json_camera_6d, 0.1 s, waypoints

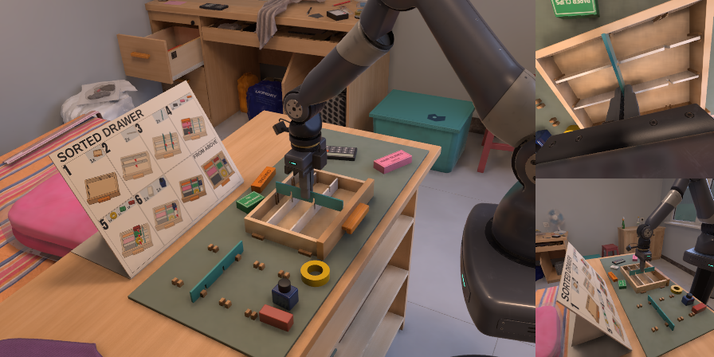R 90 31 1195, 6 84 53, 53 -48 70, 3. Base. Camera 741, -7 -84 -53
{"arm": {"position": [0.090, 0.031, 1.195], "rotation": [-0.844, -0.239, 0.480, 0.532, -0.480, 0.697], "gripper": 0.003}, "base": [0.000, 0.000, 0.000]}

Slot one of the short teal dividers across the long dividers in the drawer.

{"arm": {"position": [0.090, 0.039, 1.200], "rotation": [-0.843, -0.230, 0.486, 0.532, -0.484, 0.694], "gripper": 0.000}, "base": [0.000, 0.000, 0.000]}
